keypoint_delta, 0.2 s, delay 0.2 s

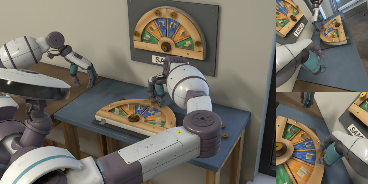R 49 846 1461, -2 100 2, -44 -3 90, 26, tips 21 34 153, 34 80 154, 8 81 154. L -301 806 1585, 0 100 1, -99 0 10, 32, tips 22 -32 154, 34 -84 155, 9 -84 155. Camera 1755, -2 48 88, 100 5 0

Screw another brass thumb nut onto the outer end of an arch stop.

R494499481498499505502499497t501501500i500500500m500500500 L499500500496500501505500500t500500500i500501501
